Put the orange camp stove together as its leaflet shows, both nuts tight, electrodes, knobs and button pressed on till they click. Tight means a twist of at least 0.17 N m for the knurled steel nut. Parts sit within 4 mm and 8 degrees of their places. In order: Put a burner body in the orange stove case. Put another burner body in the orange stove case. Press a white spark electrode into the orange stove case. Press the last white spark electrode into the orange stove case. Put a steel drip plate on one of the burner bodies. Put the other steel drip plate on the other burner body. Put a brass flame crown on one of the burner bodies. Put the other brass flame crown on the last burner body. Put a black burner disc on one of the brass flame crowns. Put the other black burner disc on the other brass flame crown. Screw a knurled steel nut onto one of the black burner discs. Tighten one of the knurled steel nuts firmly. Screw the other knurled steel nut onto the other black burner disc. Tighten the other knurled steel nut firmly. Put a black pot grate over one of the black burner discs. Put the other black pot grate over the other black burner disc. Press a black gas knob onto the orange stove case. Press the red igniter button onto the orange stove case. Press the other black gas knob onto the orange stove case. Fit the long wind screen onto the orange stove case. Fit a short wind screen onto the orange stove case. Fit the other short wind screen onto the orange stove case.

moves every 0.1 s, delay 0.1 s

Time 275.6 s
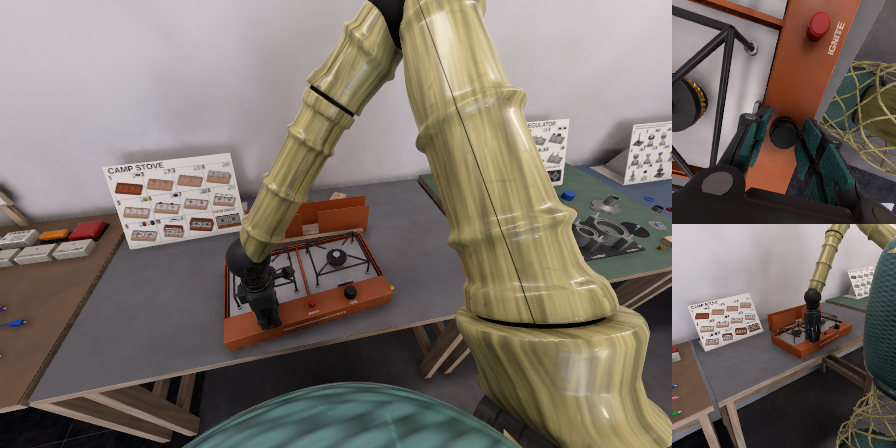C543 R457654329500600500529500404044e525499351 E482543

hold
hold
R500492500
R500483502
R502470509
R504460518500500500496e543489499
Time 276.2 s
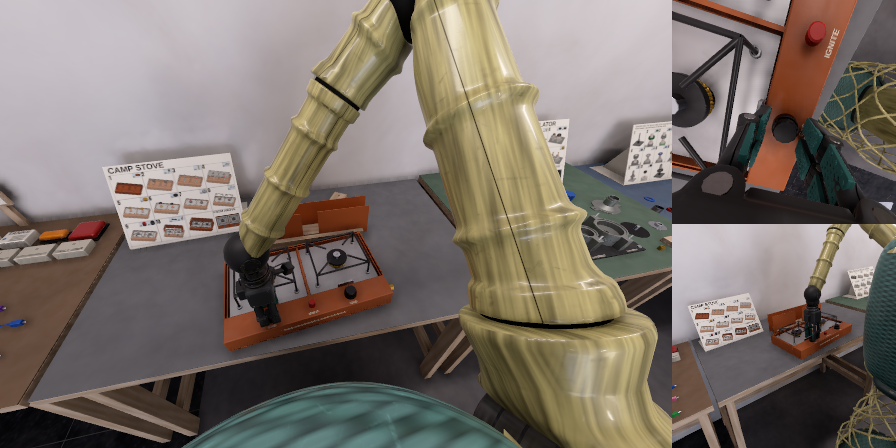C543 R457649329500600500529500404044e528497350 E482543

R506461534500501500500e550496504
R508470549500502500491e548504508
R510480559e541511510
R510488562500501499495e533515511
R510491563500502499500e527516511
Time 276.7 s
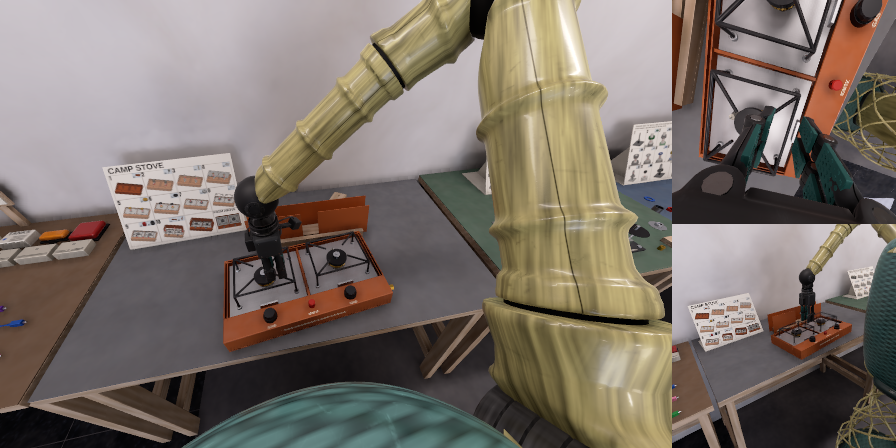C543 R461632353499600500528500404031e552496352 E482543

R511492563500502500495e523516510
R511493563501502500500e519515510
R510492563501502500500e514515509
R510493563e510517510
R510495563501502499500e507518510
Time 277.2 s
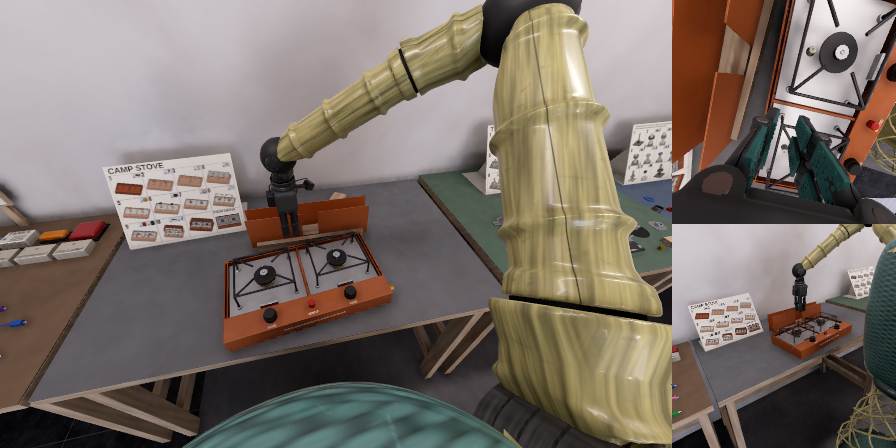C543 R467628388499600499524499403024e565506358 E482543

R511498563e502519511
R510500562501502500500e499519511
R509503557e496519511
R507506548501501500500e494519511
R505509533e494515509
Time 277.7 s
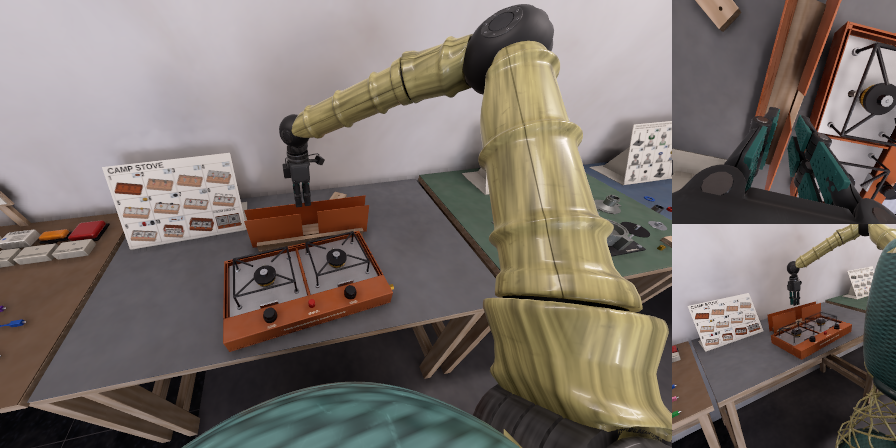C543 R473627421500600499521499402024e566517364 E482543

R502509519502501500500e495510506
R500506509
R500504502
hold
hold
